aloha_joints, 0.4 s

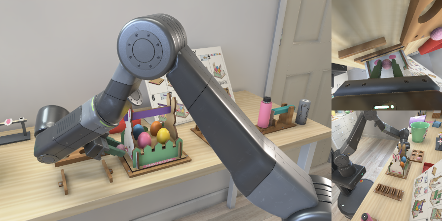R joints -48 53 73 -40 91 -22, 538 243 830, 16 -77 -62, 97 0 26, 28. Torso joints 309. Base. Camera -161 417 1269, 83 -39 -40, -43 -90 1
[-0.835, 0.929, 1.266, -0.690, 1.581, -0.379, 0.25, 0.309, 0.000, 0.000, 0.000]

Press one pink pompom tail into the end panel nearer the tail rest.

[-0.829, 0.917, 1.288, -0.696, 1.563, -0.376, 0.00, 0.309, 0.000, 0.000, 0.000]
